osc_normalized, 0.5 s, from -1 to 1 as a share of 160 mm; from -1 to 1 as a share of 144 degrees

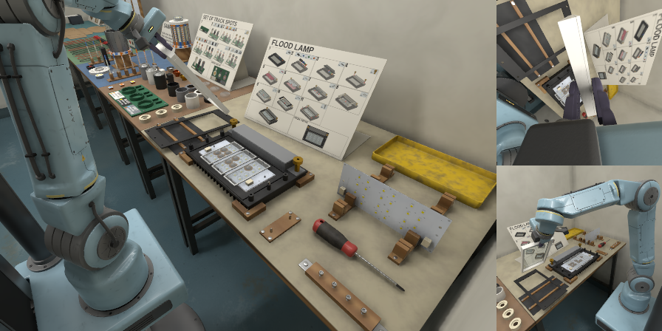R 416 316 285, 63 -7 -77, 77 -9 64, 17. Base. Camera 99 -479 499, 48 63 -61, 78 -63 -3

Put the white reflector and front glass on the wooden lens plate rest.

[-0.070, 0.098, -0.390, 0.002, -0.002, 0.038, 0.99, 0.000, 0.000, 0.000]
